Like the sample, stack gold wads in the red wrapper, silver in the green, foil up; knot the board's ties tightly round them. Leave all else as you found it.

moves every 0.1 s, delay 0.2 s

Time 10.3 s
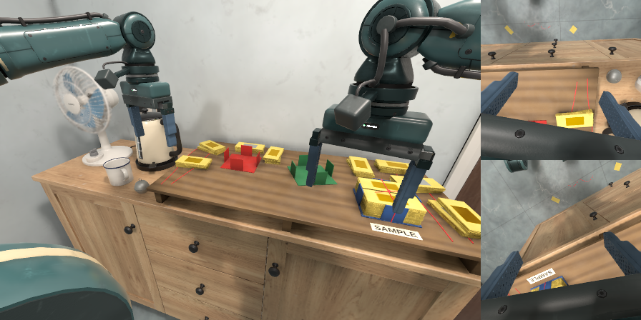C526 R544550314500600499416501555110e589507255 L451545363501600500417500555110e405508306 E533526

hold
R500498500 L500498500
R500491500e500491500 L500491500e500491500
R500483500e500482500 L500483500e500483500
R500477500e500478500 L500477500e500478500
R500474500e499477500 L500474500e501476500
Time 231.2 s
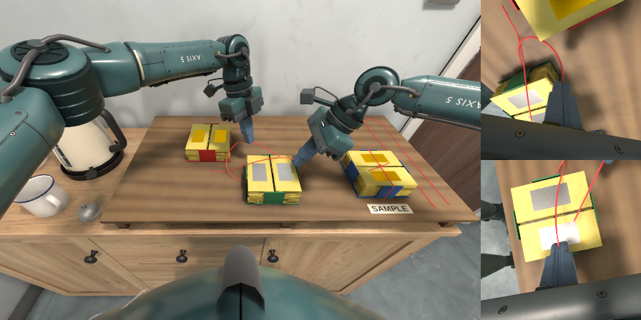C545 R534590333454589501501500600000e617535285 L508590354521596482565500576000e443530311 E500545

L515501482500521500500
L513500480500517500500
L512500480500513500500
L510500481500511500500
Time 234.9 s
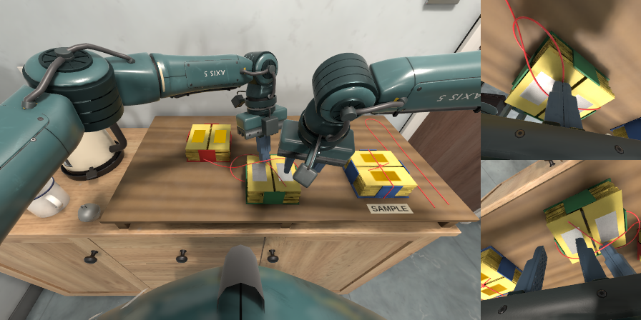C545 R532583321501596528401496515040e604520293 L517593341512596475590500544000e449532312 E500545

R491507499508469499500e510506493
R492507499507472500500e511505492
R495504499504483500500
hold
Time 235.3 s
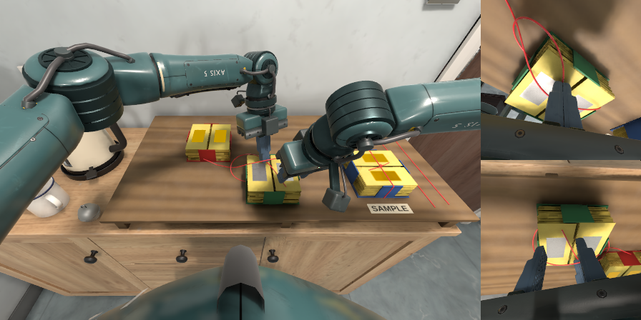C545 R528586320488593536404498472040e609523290 L517593341512596475590500544000e449532312 E500545

R500500500500499500500
R500500500500500500500
hold
R500501501500500500478
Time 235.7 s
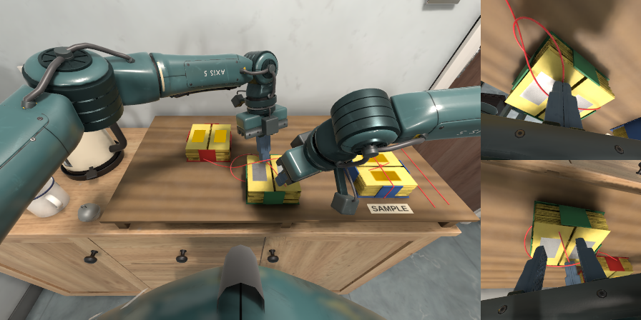C545 R527587320482591537410499457040e611524289 L517593341513596475590500544000e449532312 E500545

R498507505500499500500
R497514508500499499500
R497517506500499499500
R498516504
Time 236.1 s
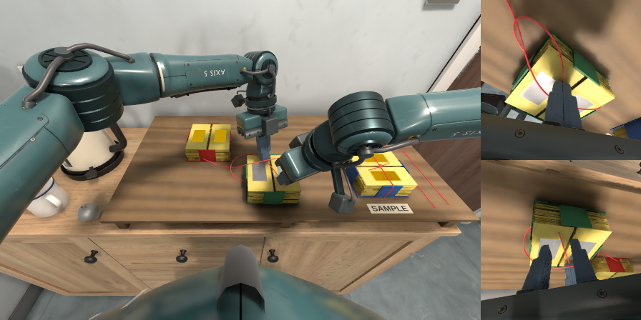C545 R527588321482591537410499457027e610525290 L517593341512596475590500544000e449532312 E500545

R497511506
R496506508
R497503507
hold
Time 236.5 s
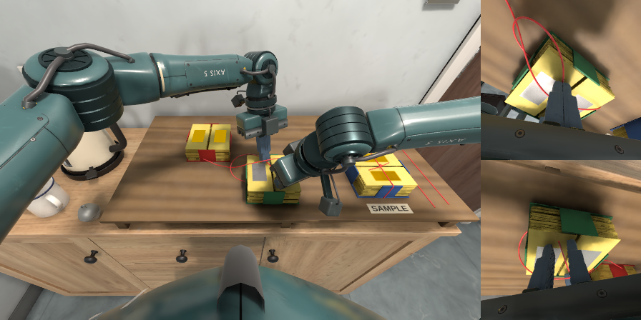C545 R525595324482591536410500456018e608528293 L517593341512596475590500544000e449532312 E500545

R500500501
R500500501500500500482
hold
hold
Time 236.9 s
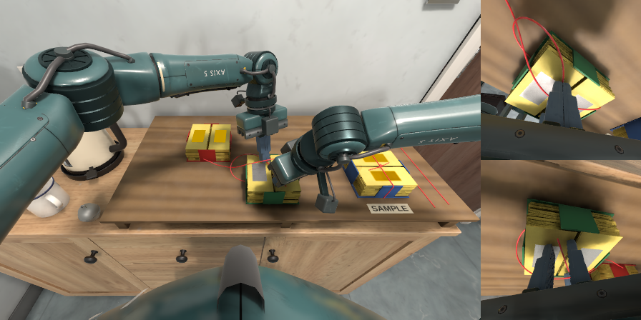C545 R525595325482591536410500456018e607529293 L517593341512596475590500544000e449532312 E500545

hold
hold
hold
L500500500500500500520
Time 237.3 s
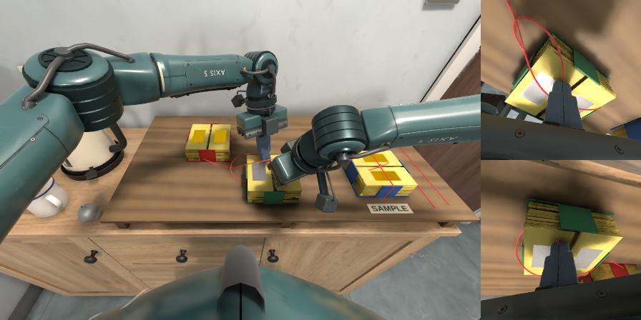C545 R525595325482591536410500456000e607529293 L517593341512596475590500544000e449532312 E500545

hold
hold
hold
hold
hold
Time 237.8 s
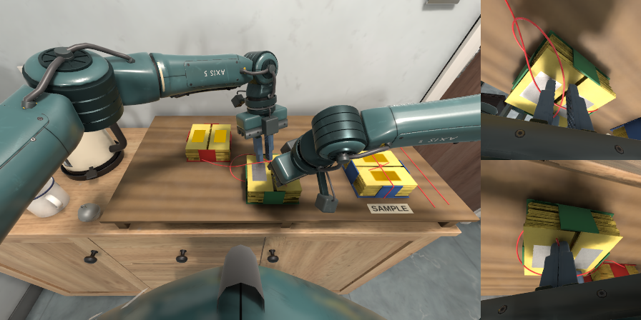C545 R525595325482591536410500456000e607529293 L517593341512596475590500544020e449532312 E500545

L500492500
L500479500
L497472500501504500530
L490474500503512500500
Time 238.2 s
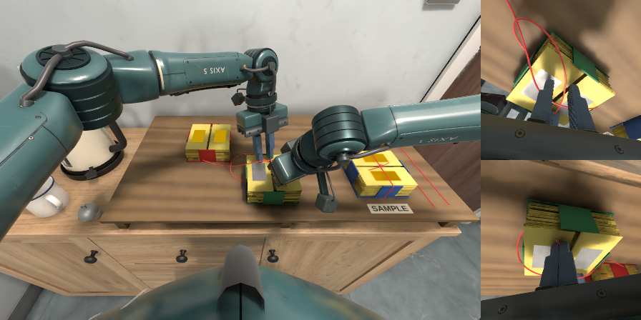C545 R525595325482591536410500456000e607529293 L517591341512596475590500544020e449531311 E500545

L484481499506521500500
L479490499508529500500
L476496499509534499500
L475499500509535499500
